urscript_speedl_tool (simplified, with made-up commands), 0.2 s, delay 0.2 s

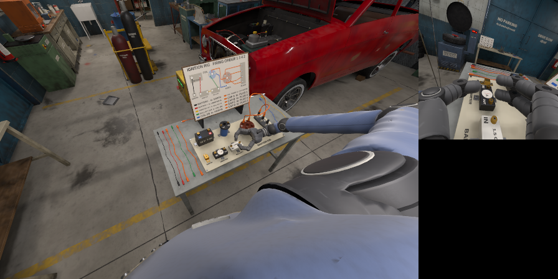R 177 745 555, -94 17 -29, -32 -23 92, 26, tips 0 -25 159, 15 23 160, -15 24 160. Base. Camera 1723, 0 79 61, 100 0 0

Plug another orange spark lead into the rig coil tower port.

speedl(in_tool([0.048, 0.113, 0.211, 0.36, -0.51, -0.05]), a=5)
rq_move(211)
set_thumb([0.000, 0.000, 0.000])
set_index([0.000, 0.000, 0.000])
set_middle([0.000, 0.000, 0.000])
set_base([0.000, 0.000, 0.00])
